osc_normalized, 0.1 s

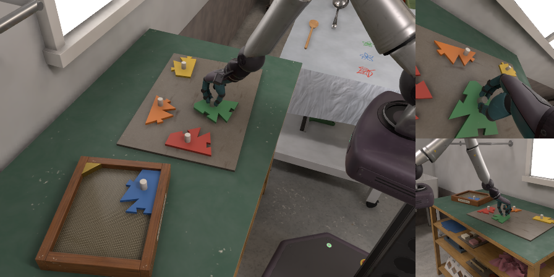R 597 -44 864, 0 0 -100, 98 -20 0, 13, tips 16 35 123, 24 62 125, 6 62 125, -10 42 57, -22 41 52. Base. Camera 133 796 1610, 36 -63 -69, -84 -53 5

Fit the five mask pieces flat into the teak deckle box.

[0.003, 0.022, 0.079, 0.000, 0.000, 0.000, 1.00, 0.000, 0.000, 0.000, 0.000, 0.000, 0.000, 0.000, 0.000, 0.000, 0.000, 0.000, 0.000, 0.000, 0.000, 0.000, 0.000, 0.000, 0.000]
